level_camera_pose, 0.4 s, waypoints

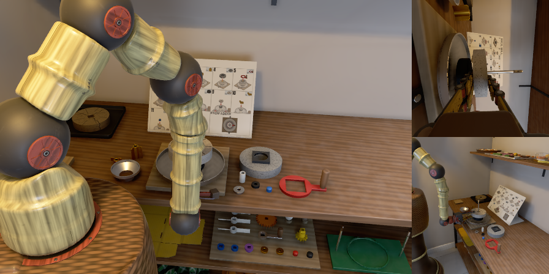R -45 756 1031, 1 3 100, 0 -100 3, 32. Base. Camera 840, 1 54 84, 100 -1 0
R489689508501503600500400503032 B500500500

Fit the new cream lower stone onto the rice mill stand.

R489689508501510600501400509001 B501500500
